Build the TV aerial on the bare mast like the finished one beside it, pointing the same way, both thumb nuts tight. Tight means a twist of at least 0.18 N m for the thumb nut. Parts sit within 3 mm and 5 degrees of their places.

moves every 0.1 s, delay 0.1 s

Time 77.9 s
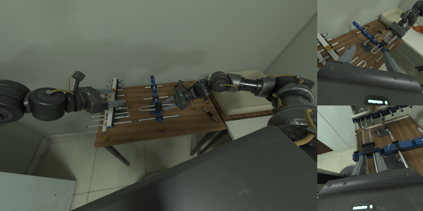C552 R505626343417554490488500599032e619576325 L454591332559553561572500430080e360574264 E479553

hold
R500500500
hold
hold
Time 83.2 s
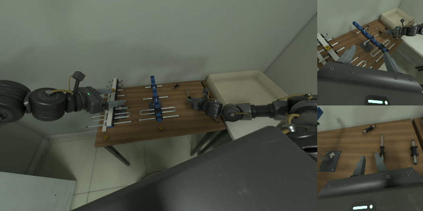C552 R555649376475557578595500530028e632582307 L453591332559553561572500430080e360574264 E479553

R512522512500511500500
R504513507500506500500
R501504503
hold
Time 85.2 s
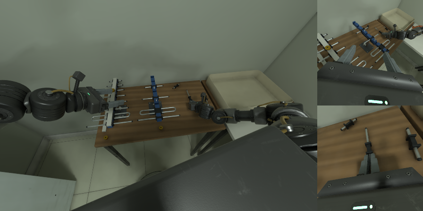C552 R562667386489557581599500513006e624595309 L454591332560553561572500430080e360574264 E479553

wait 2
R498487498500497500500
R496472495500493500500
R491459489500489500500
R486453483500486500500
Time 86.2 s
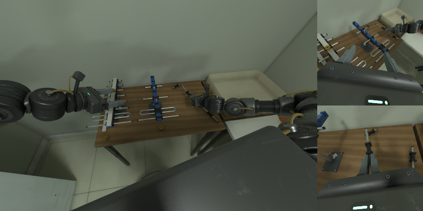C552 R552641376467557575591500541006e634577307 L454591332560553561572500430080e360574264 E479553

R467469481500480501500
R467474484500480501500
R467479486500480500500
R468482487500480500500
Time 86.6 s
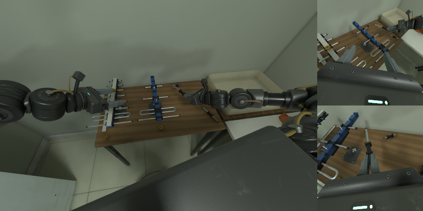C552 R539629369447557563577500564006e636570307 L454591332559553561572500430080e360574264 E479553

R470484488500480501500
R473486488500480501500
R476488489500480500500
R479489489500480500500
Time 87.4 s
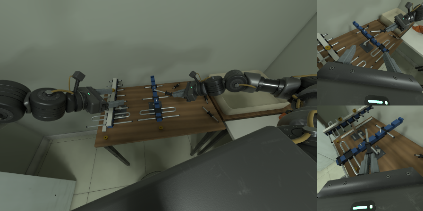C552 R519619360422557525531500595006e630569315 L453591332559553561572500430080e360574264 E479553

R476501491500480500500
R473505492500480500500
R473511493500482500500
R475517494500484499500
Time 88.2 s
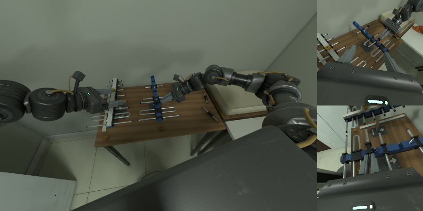C552 R503628355419558490487500599006e613577330 L454591332559553561572500430080e360574264 E479553

R501500500
hold
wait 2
R501500500501500501500
hold
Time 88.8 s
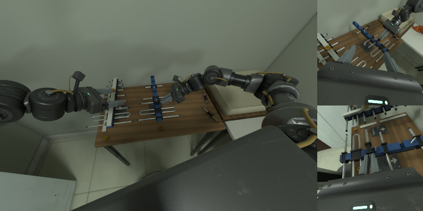C552 R503628355419558489487500599006e612577330 L454591332560553561572500430080e360574264 E479553

R501501500502500501500
R500501500
R500503500
R500504500
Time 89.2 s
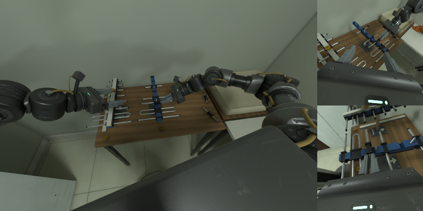C552 R503629355418557491487498599006e613578329 L453591332559553561572500430080e360574264 E479553

R500505500
R500505500
R500505500
R500505500
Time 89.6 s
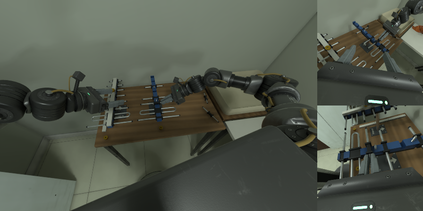C552 R503630355418557491487498599006e613578329 L453591332559553561572500430080e360574264 E479553

R500505500
R500505500
R500505500
R500504500
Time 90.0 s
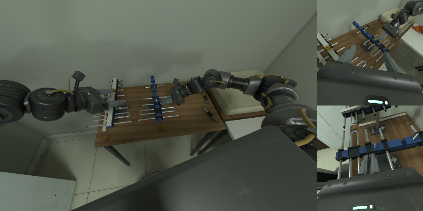C552 R503633355418557491487498599006e612579329 L454591332559553561572500430080e360574264 E479553

hold
hold
hold
R500500500500500499516
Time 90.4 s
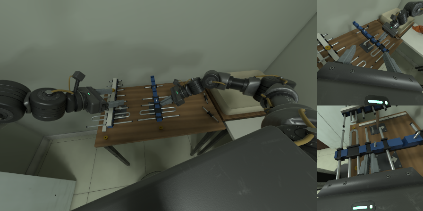C552 R503633355418557491487497599006e612580329 L454591332559553561572500430080e360574264 E479553

hold
R499500500500500500500
hold
hold
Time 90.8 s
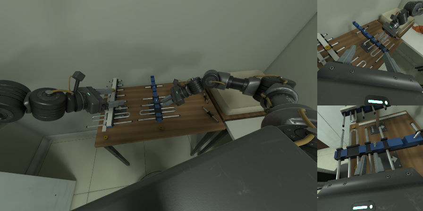C552 R503634355419557491487498599022e612580329 L454591332560553561572500430080e360574264 E479553

hold
R506486500500503500500
R515474500500507500506
R530473500500512500500
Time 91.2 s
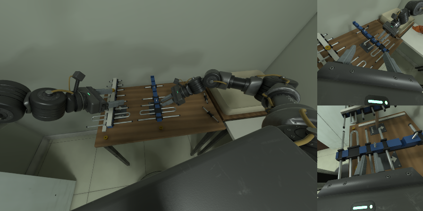C552 R505630355418557493490498599022e613579328 L454591332560553561572500430080e360574264 E479553

R544482498500516501500
R553495498500518502500
R556507497500519502500
R556517498500519501500
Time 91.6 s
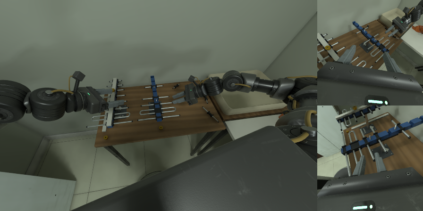C552 R522625355418556511512498599028e629571317 L453591332560552561571500430080e360574264 E479553

R555522497499519501500
R554525496499520501500
R555525494500520500500
R556523492500520500500
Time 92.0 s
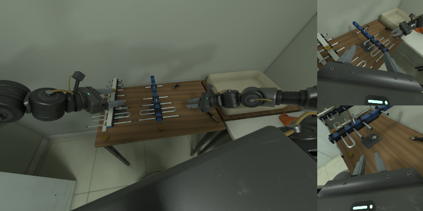C552 R545634353424556533539499592028e641562301 L454591332560553561571500430080e360574264 E479553

R556521491499520499500
R556520490499519499500
R557519490499518499500
R558519491499518499500
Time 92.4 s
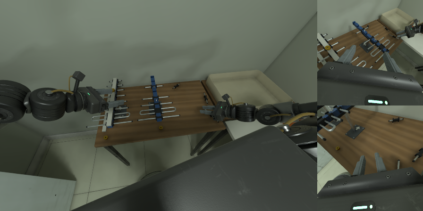C552 R568642349436557551562499578028e645554294 L453591332560553561571500430080e360574264 E479553

R557520493498518498500
R553523497498517499500
R546526500499516499500
R531527503499512499500
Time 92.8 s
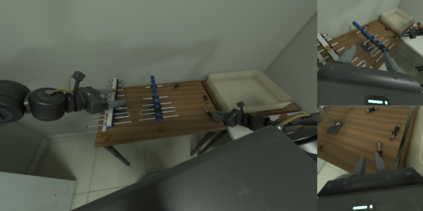C552 R590651347451559563579500561028e646551291 L453591332560553561571500430080e360574264 E479553

R517523505499509499500
R506514504500505500500
hold
R500501500
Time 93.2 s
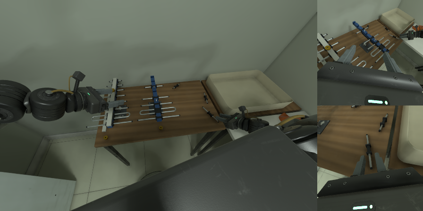C552 R597659348458560568585500552028e645558292 L453591332559553561572500430080e360574264 E479553

hold
hold
R497502500500501500500
R495505499
R494508501500501500500
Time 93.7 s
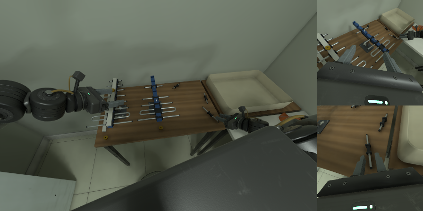C552 R597659348458560568585500552028e645559292 L453591332559553561572500430080e360574264 E479553

R495511504
R495513507
R496514507
R497511506
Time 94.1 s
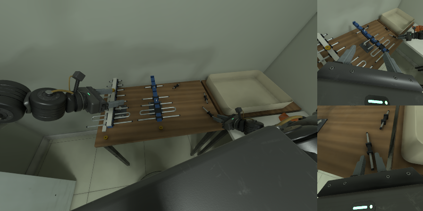C552 R595663349459560569586500551028e644564293 L454591332560553561572500430080e360574264 E479553

R497508504
hold
hold
hold
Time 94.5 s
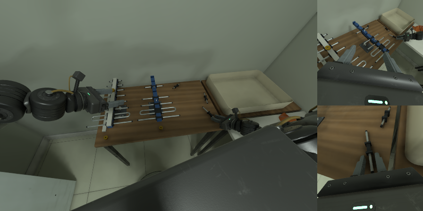C552 R594667351459560569586500551028e643568294 L453591332559553561572500430080e360574264 E479553

R500500500500500500472
hold
hold
hold
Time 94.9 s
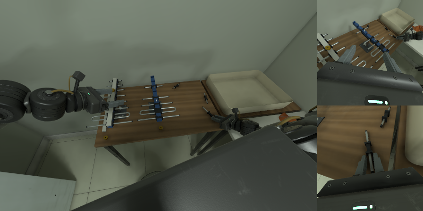C552 R594667351459560569586500551013e643568294 L453591332559553561572500430080e360574264 E479553

hold
hold
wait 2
R495486501500497500500
R487472502500494500500
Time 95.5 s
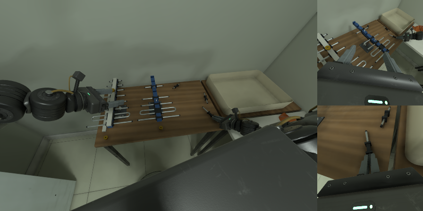C552 R593667351459560568586500552006e643568294 L453591332559553561572500430080e360574264 E479553

R474463504500492500500
R462463505500490500500
R454465508500488500500
R451468510500488500500
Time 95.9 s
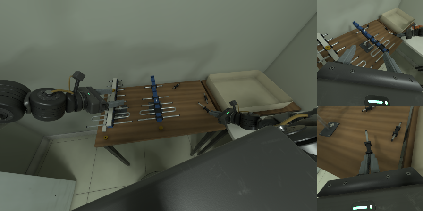C552 R582653353451560563579500561006e645558294 L454591332559553561572500430080e360574264 E479553

R450470512500487500500
R450471514500486500500
R452471516500484500500
R453470517500483500500
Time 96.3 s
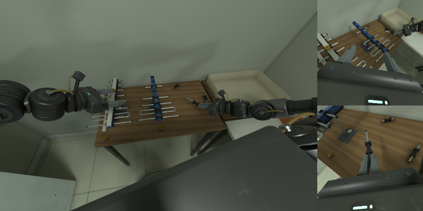C552 R562641358440560553566499575006e644557296 L453591332559553561572500430080e360574264 E479553

R454471518499481500500e488511522
R454473518499480500500
R452476518500480500500
R450479516500480500500
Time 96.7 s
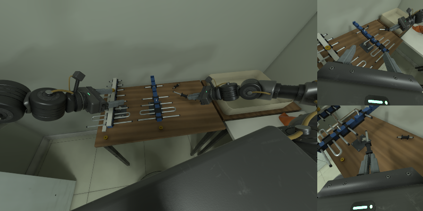C552 R543629366428560535544500590006e639561304 L453591332559553561572500430080e360574264 E479553

R448482515500480500500
R447486515500481500500
R445491515500481500500
R446495516500481499500
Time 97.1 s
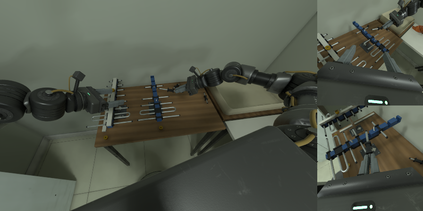C552 R522622372421560514518500598006e626569320 L453591332559553561572500430080e360574264 E479553

R451503517500481499500
R457509517500483500500
R470515513500487500500
R482517509500492500500
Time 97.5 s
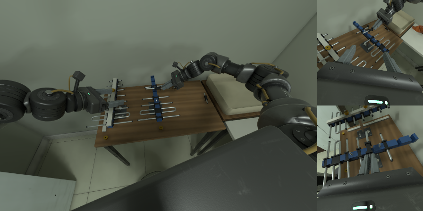C552 R503624379420560494492500600006e604573337 L454591332559553561572500430080e360574264 E479553

R494512505500496500500
hold
R501500500
hold
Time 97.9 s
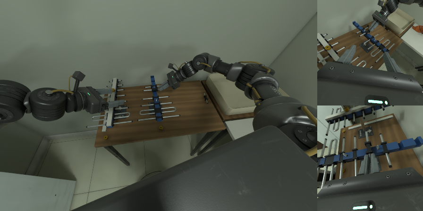C552 R500628381421560489486500599006e595574341 L454591332559553561572500430080e360574264 E479553

hold
R500500500
R500501500501500500500
R500501500502500500500
hold
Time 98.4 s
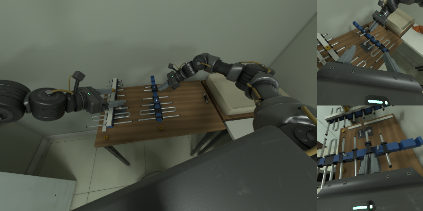C552 R500629381421560490487499599006e596574341 L454591332560553561572500430080e360574264 E479553

R500501499
R500503499
R500504500
R500505500
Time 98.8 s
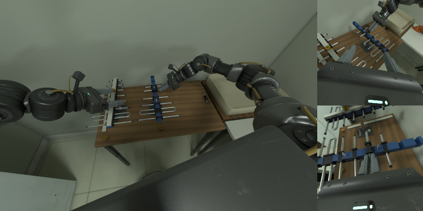C552 R500629381421560490487498599006e596575341 L454591332560553561572500430080e360574264 E479553

R500505499
R500505499
R500505500
R500505500
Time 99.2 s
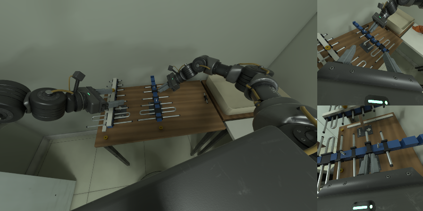C552 R500631381421560490487499599006e596576341 L453591332559553561572500430080e360574264 E479553

R500505500
R500504500
R500503500
hold
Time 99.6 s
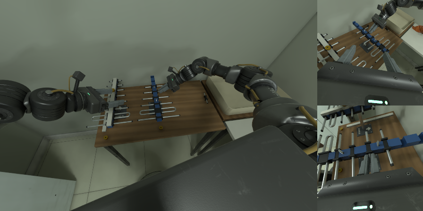C552 R500633381421560490487499599006e595577340 L454591332559553561572500430080e360574264 E479553

hold
hold
R500501500
R500502499
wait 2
R500500500
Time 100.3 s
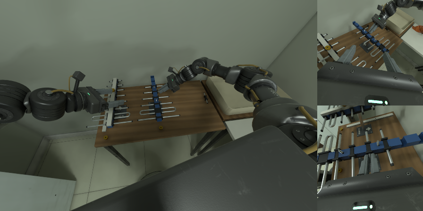C552 R500634381420560490487498599006e595577340 L453591332559553561572500430080e360574264 E479553

hold
hold
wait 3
R500500500501500500516
hold
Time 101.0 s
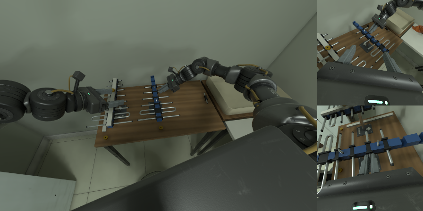C552 R500633381421560490487498599006e595577341 L454591332559553561572500430080e360574264 E479553

hold
hold
hold
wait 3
R503488500500505500500
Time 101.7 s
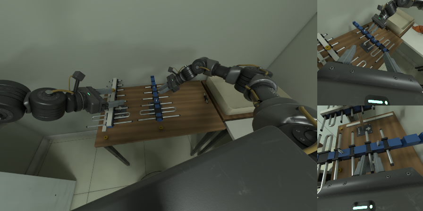C552 R500634381421560491487498599022e596577340 L454591332560553561572500430080e360574264 E479553

R508477501500510500506
R517476501500515501500
R524482501500517501500
R529490501500519502500
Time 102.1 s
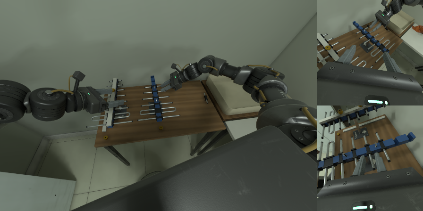C552 R504626381420560503502498600028e603575337 L454591332560552561571500430080e360574264 E479553

R531497500500519502500
R533503499499519501500
R535505499500519501500
R536507498500520501500
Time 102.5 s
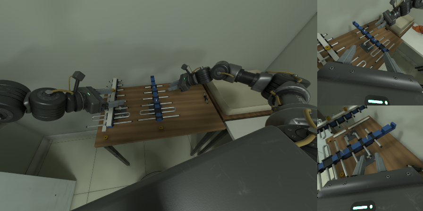C552 R517625381423559524529499596028e617575327 L453591332560553561571500430080e360574264 E479553

R536508498501520501500
R536509498501519501500
R535510499500519501500
R534511500500519501500
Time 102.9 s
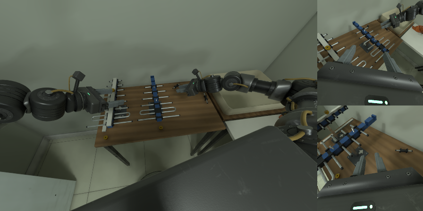C552 R532629380432558545554498584028e629573316 L453591332560553561571500430080e360574264 E479553

R533511500500519501500
R531512500501520501500
R530513500501520501500
R529514501500519500500
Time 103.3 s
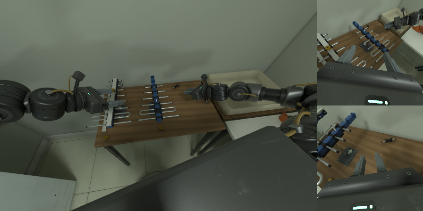C552 R545633380446556562575499566028e635571309 L453591332560553561571500430080e360574264 E479553

R531514502500519500500
R532515501500520500500
R534516500500520500500
R537517500500520500500
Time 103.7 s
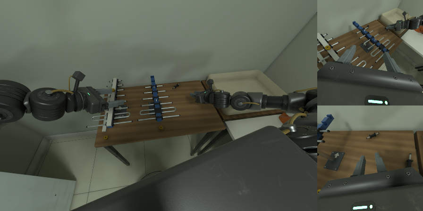C552 R558639381464557574590500544028e637572305 L454591332560553561572500430080e360574264 E479553

R541519500501519500500
R547521500501520500500
R550523500500520500500
R547525502500518500500
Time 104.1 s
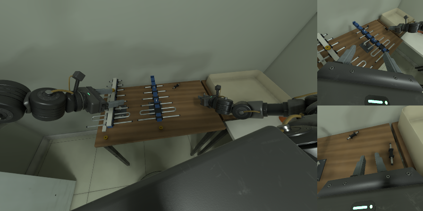C552 R576647381486556582598500517028e638574302 L454591332560553561571500430080e360574264 E479553

R541526504500517500500
R529523506500514500500e494513503
R517519507500510500500
R507511505500505500500
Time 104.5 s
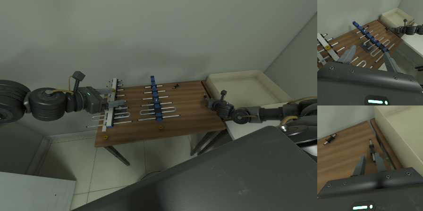C552 R590657383503556583600500496028e637578301 L453591332559553561572500430080e360574264 E479553

hold
R500500500
hold
hold
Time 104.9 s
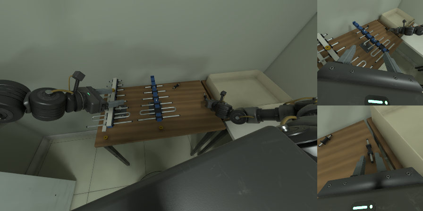C552 R591659383506556583600500493028e636580302 L453591332559553561572500430080e360574264 E479553

hold
hold
R500499500
hold
hold
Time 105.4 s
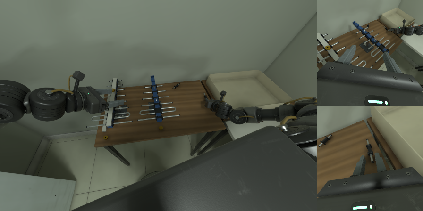C552 R591659383506556582600500493028e636580302 L454591332560553561572500430080e360574264 E479553

hold
R500502501501497500500
R501505501501494500500
R501509503500495500500
R501511506
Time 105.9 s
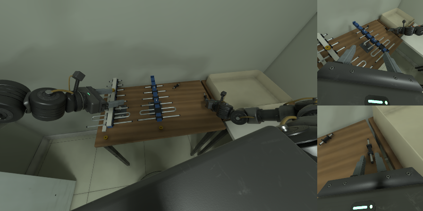C552 R592660384502556583600500498028e636580301 L454591332560553561572500430080e360574264 E479553

R500513508500499500500
R500514509
R500512507
R500507505
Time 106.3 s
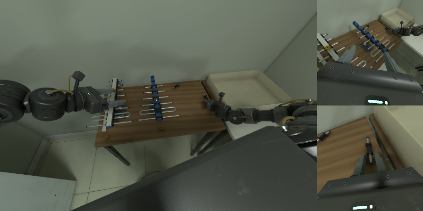C552 R592665387500556583600500499028e634584302 L454591332559553561572500430080e360574264 E479553

R500503502
hold
hold
R500500500500500500472
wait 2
